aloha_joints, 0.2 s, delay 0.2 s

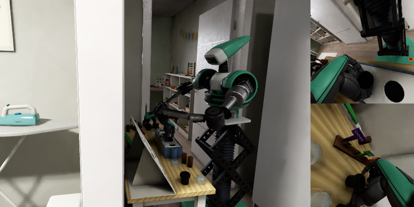R joints 37 72 -62 114 15 -74 56, 441 -404 48, -8 -49 -87, 99 -16 0, 40, tips 15 9 124, 15 84 125, 6 43 74, -10 40 66, -21 40 59. L joints 60 29 -68 86 96 -89 -88, 403 41 81, 2 0 -100, 75 66 1, 32, tips 16 -13 125, 16 -76 126, 6 -45 63, -10 -43 56, -22 -42 51. Torso joints 290. Base. Camera 826 1310 549, -24 -95 -18, -97 24 3
[1.046, 0.502, -1.191, 1.497, 1.678, -1.548, -1.533, 0.34, 0.016, -0.013, 0.125, 0.016, -0.076, 0.126, 0.006, -0.045, 0.063, -0.010, -0.043, 0.056, -0.022, -0.042, 0.051, 0.642, 1.259, -1.082, 1.990, 0.265, -1.284, 0.983, 0.41, 0.015, 0.009, 0.124, 0.015, 0.084, 0.125, 0.006, 0.043, 0.074, -0.010, 0.040, 0.066, -0.021, 0.040, 0.059, 0.290, 0.000, 0.000, 0.000]

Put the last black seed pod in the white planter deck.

[1.069, 0.548, -1.152, 1.558, 1.709, -1.580, -1.480, 0.51, 0.016, -0.001, 0.125, 0.016, -0.091, 0.126, 0.006, -0.045, 0.069, -0.010, -0.042, 0.059, -0.022, -0.041, 0.054, 0.640, 1.255, -1.084, 1.985, 0.260, -1.282, 0.984, 0.42, 0.015, 0.009, 0.125, 0.015, 0.085, 0.125, 0.006, 0.044, 0.075, -0.010, 0.040, 0.067, -0.022, 0.040, 0.059, 0.290, 0.000, 0.000, 0.000]
